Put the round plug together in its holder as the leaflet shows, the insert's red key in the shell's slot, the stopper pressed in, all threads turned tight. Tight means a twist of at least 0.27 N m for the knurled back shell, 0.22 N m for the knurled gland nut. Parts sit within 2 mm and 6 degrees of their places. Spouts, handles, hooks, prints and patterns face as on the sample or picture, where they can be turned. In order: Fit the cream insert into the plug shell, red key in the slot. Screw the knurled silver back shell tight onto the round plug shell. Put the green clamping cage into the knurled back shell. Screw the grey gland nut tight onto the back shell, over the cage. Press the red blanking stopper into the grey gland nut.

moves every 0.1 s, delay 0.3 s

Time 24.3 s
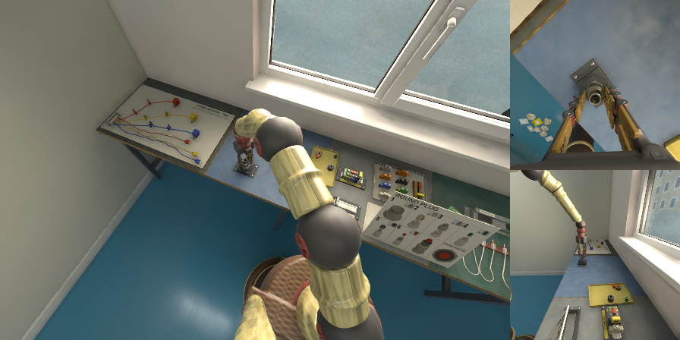C562 R484738393500600500588500548039e511596321

R500497498500496500500
R500498499500476500500
R501498499500455500500
R501498499500444500500
R501498499500441500500
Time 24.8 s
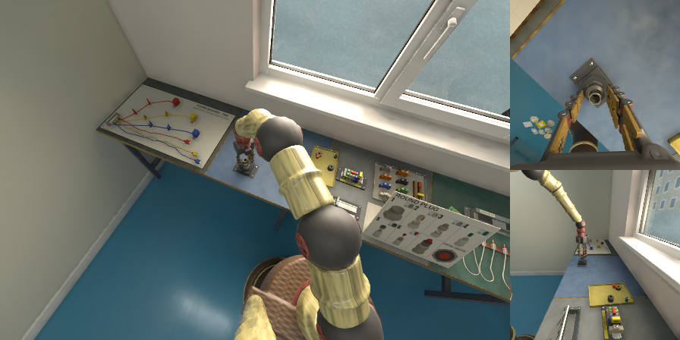C562 R484738393500600500585500552050e511595321

R500498498500440500500
R500498498500440500500
R501498499500441500500
R501498499500441500500
R501498499500441500500
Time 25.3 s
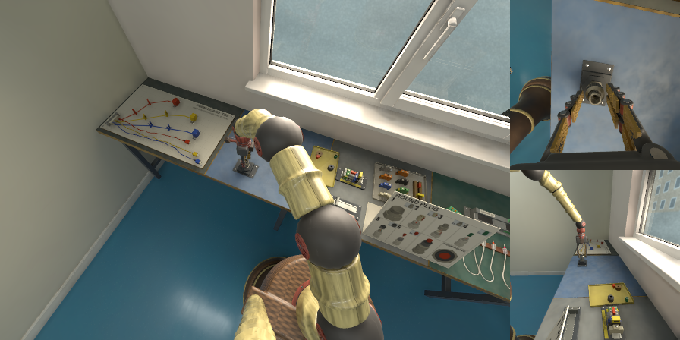C562 R484738393500600500500500600050e511595320

R501498498500441500500
R501498498500441500500
R500498498500441500500
R500497499500440500500
R501498499500440500500
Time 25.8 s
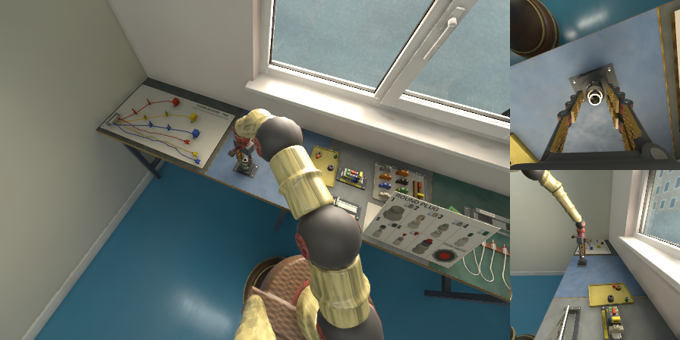C562 R484738393500600501413500549050e511595320

R501498499500441500500
R501498498500441500500
R500498498500441500500
R500498499500441500500
R500498499500441500500
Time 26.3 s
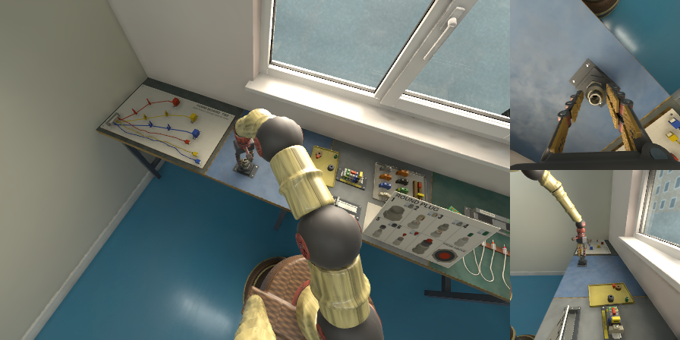C562 R484738393499600501415500447050e511595320

R501498499500440500500
R501498499500440500500
R500498499501441500500
R500497499501441500500
R500498498500441500500
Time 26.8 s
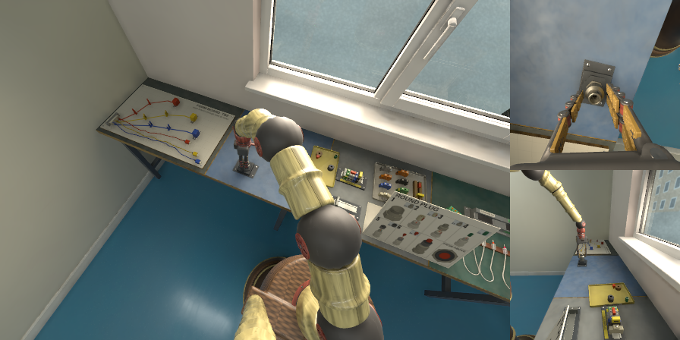C562 R484738393500600500506500400050e511596321

R501498498500441500500
R501498498500441500483
R501497499500441500500
R500498499500444500479
R500498498500464500500
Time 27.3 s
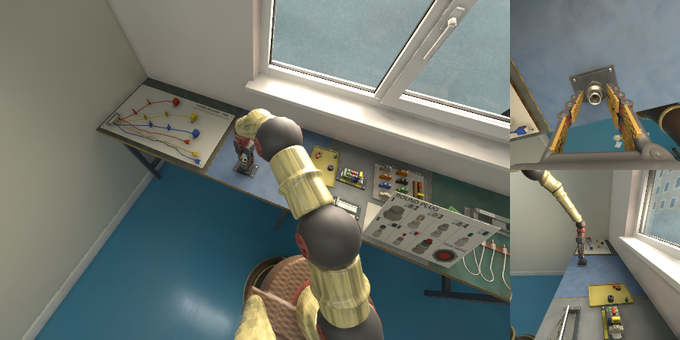C562 R484738393500600500590500457050e511596321

R500498498500486500500
hold
R501498499
hold
hold
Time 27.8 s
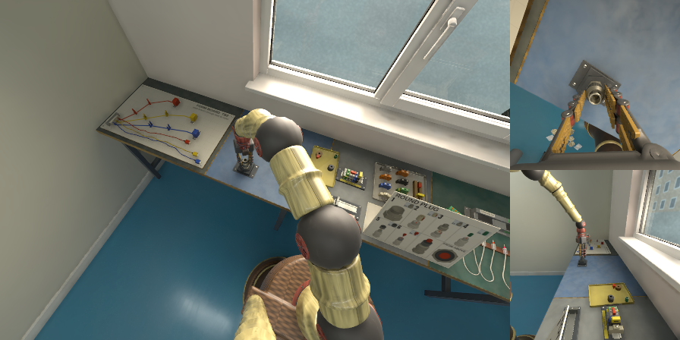C562 R484738393500600500598500520039e511596320

hold
hold
R501500499
R501501499
hold
